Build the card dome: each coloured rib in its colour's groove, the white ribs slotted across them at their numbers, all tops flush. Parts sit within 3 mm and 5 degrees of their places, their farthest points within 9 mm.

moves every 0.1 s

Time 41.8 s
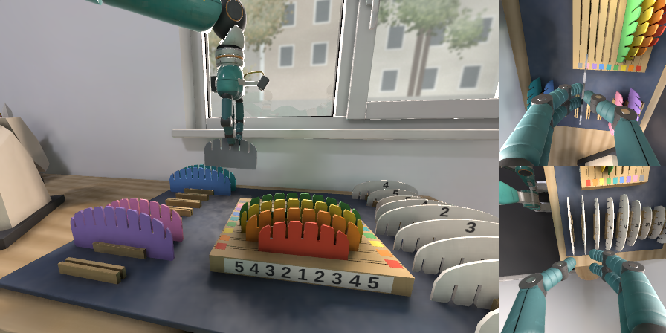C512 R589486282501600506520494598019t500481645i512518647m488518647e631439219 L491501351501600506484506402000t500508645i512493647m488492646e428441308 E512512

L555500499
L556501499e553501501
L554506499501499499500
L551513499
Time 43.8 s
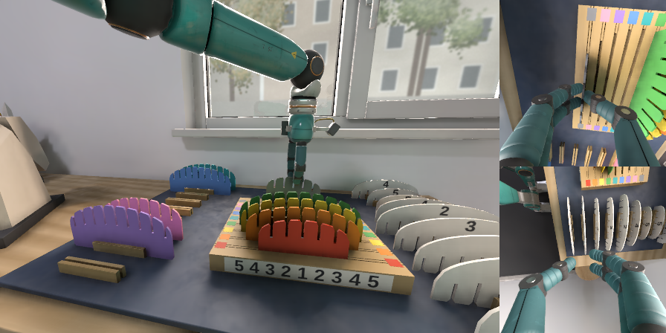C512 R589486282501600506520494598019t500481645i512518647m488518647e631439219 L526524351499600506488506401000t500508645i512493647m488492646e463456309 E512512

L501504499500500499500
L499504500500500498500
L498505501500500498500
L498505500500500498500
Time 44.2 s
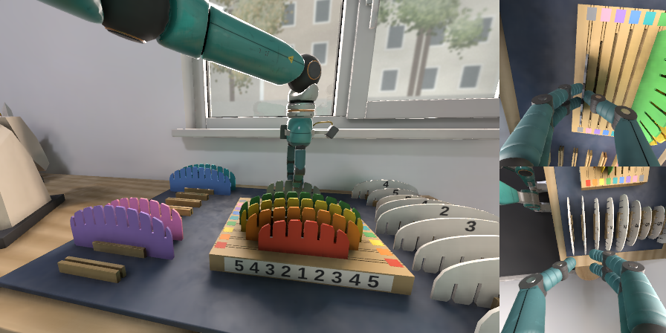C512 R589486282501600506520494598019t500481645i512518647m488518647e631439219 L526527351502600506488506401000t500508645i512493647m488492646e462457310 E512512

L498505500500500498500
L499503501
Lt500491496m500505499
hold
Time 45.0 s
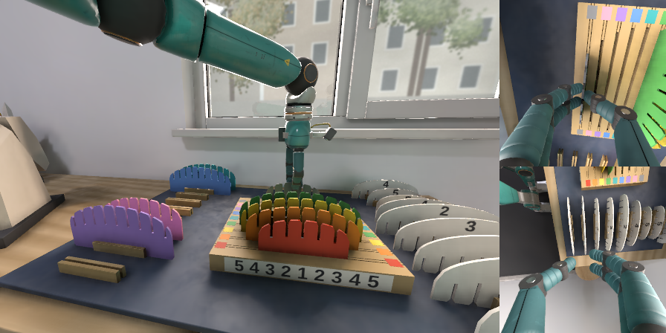C512 R589486282501600506520494598019t500481645i512518647m488518647e631439219 L525527351503600506488506401000t500509646i512493647m488492647e460457310 E512512

L500492500t500502500i500497500m500497500
L500483500t500503499i500496499m500496499
L496474499t500506499i500493499m500494499
L481473494t500508500i500491500m500492500
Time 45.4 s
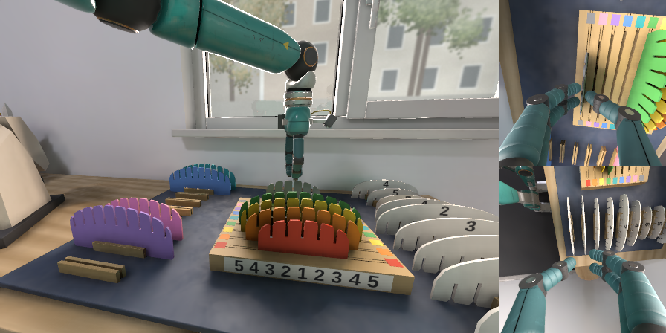C512 R589486282501600506520494598019t500481645i512518647m488518647e631439219 L524519350503600506488506401009t500513645i512488646m488487646e459454310 E512512

L464477490499501500500m500494500
L452487487e447481502
L447497485499501501500t500502500
L446501484500502501500
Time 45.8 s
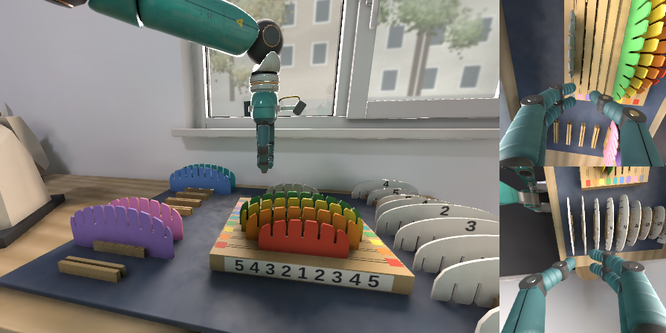C512 R589486282501600506520494598019t500481645i512518647m488518647e631439219 L503514344503600506486506401019t500519645i512482647m488482646e438446311 E512512

L446501485
L447501485499501501500
L447501485499501501500
L446501484499502501500e452495481
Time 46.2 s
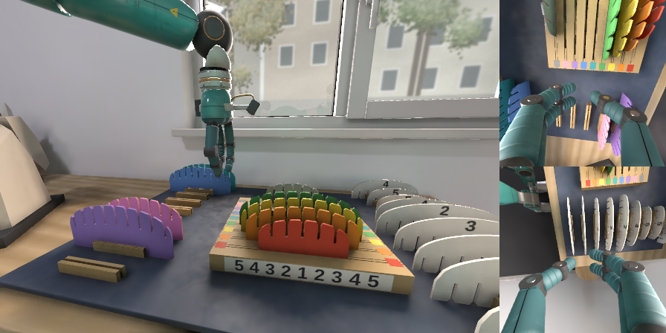C512 R589486282501600506520494598019t500481645i512518647m488518647e631439219 L480515338502600506484507401020t500519645i512482647m488482646e414444306 E512512

L446501484e452496477
L447500485e454498474
L446502485499501501500e456499471
L449505486500502501500
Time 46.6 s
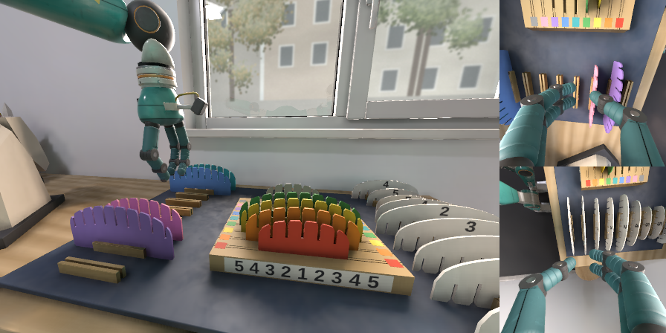C512 R589486282501600506520494598019t500481645i512518647m488518647e631439219 L456515331502600506482506402020t500519645i512482647m488482646e394443294 E512512

L454511487
L470517491
L486520496
L496515499
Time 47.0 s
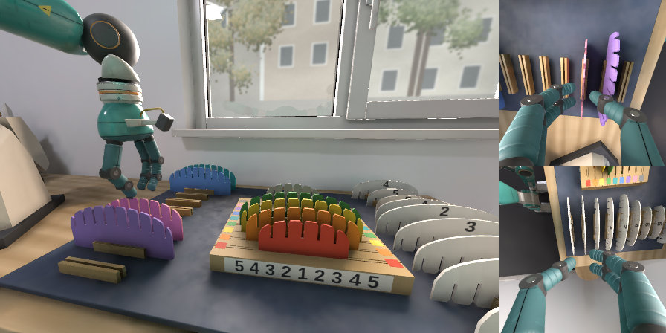C512 R589486282501600506520494598019t500481645i512518647m488518647e631439219 L445523328501600506481506402020t500519645i512482647m488482646e384445286 E512512

hold
hold
hold
L501505501t500495500i500506499m500505500
L501510501
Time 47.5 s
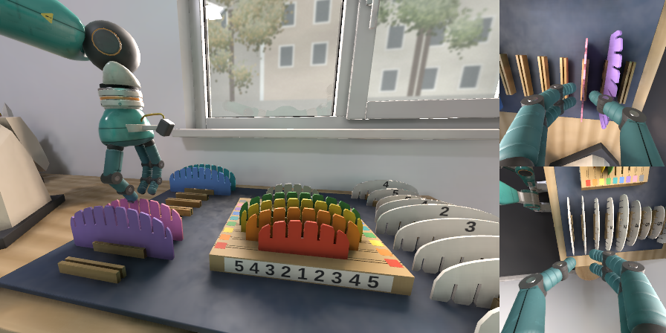C512 R589486282501600506520494598019t500481645i512518647m488518647e631439219 L445525328501600506481506402016t500517645i512484647m488484647e384446286 E512512

L501511501i500506500
L500510501t500495500i500505500m500505500
L500507500t500495500i500505500m500505500
Lt500495500i500505500m500505500
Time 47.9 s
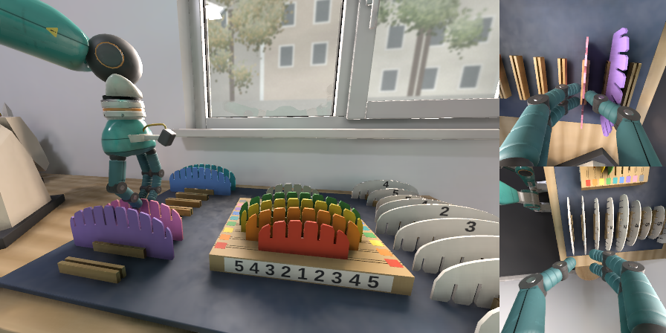C512 R589486282501600506520494598019t500481645i512518647m488518647e631439219 L445528328501600506481506402004t500511645i512490647m488490647e385447288 E512512

L500501500t500495500i500505500m500505500
Lt500495500i500505500m500505500
Lt500499499i500502499m500501499
Lt500496497i500504498m500503498
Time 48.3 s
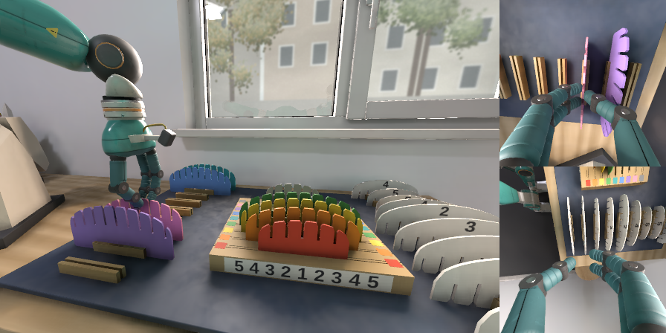C512 R589486282501600506520494598019t500481645i512518647m488518647e631439219 L445528328501600506481506402000t500510646i512492647m488492647e385447288 E512512

L500499500t500492496i500506497m500505497
L500491500
L500480500m500506498
L500466500i500506497e498487493
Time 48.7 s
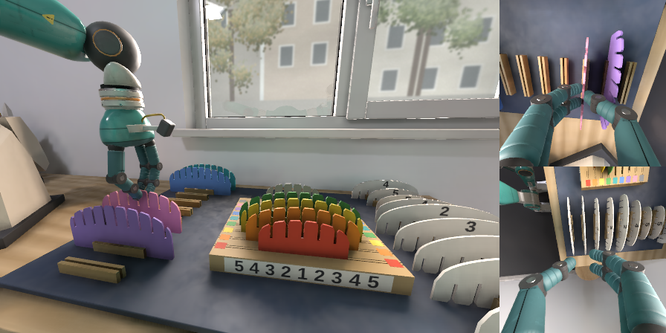C512 R589486282501600506520494598019t500481645i512518647m488518647e631439219 L445522328501600506481506402000t500508645i512493647m488493646e384446287 E512512

L501456501e499485493
L506451502e503486497
L514453503e509485503
L529464506
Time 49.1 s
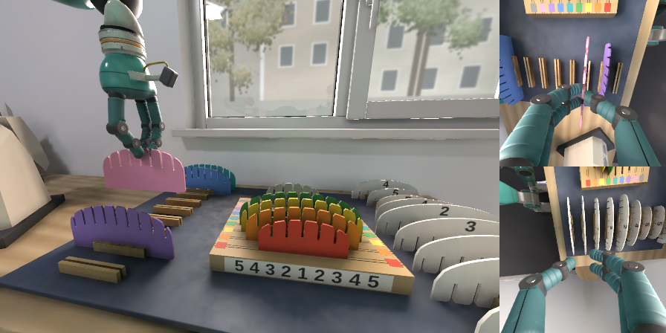C512 R589486282501600506520494598019t500481645i512518647m488518647e632439219 L450502329501600506481506402000t500508645i512493646m488493646e385440285 E512512

L541476509
L548489510
L551497511501499500500
L552501511e545495525
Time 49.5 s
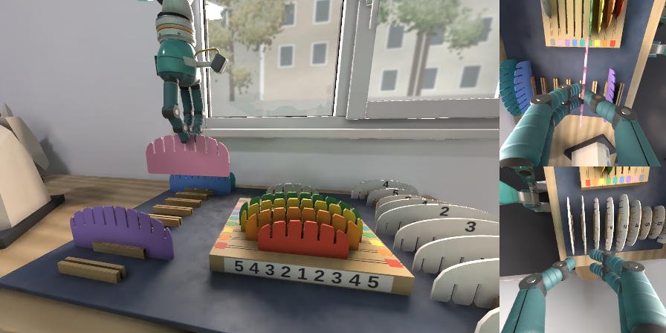C512 R589486282501600506520494598019t500481645i512518647m488518647e631439219 L471498334501600506482506402000t500508645i512493646m488493646e401437297 E512512

L551501511
L552501511500499500500
L552501511
L552501511
